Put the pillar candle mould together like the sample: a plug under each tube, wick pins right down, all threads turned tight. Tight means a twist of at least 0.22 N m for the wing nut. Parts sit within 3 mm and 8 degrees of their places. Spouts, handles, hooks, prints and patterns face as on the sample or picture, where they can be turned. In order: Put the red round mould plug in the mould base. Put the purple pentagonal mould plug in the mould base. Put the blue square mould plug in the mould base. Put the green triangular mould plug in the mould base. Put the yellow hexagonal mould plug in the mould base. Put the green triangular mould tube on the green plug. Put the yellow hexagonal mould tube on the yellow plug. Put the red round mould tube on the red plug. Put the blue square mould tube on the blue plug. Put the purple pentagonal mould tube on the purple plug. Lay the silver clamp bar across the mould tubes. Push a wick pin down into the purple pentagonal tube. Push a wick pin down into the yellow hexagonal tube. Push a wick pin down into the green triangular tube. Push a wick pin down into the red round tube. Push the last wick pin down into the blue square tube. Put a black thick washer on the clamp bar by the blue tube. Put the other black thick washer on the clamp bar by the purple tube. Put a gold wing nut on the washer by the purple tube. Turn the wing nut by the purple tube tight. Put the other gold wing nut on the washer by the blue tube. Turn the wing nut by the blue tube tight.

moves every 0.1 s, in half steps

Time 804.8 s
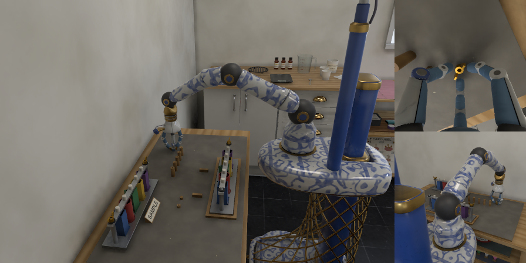C527 R460691594500600499484501599031t500476647i520511646m479512647e530593570

hold
hold
hold
Rt500505500i496498501m505497500
R500500500
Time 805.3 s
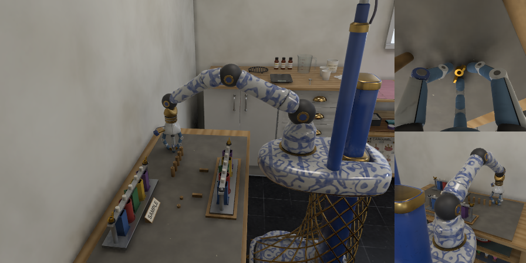C527 R460693594500600499484501599031t500477647i520511646m480512647e529594571

Rt500505500i496498500m505497500
Rt500505500i495497500m505497500
Rt500505500i495497500m505497500
Rt500505500i495497500m505497500
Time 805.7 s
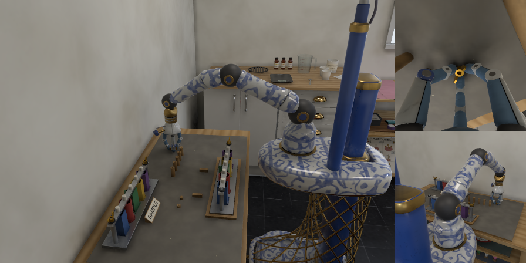C527 R460693594500600499484501599018t500483647i515509647m486508647e529594571

Rt500500499i494497499m501499499
Rt500502499i497498499m502498499
Rt500506498i495496497m506496497
Rt500510496i492495495m511494495
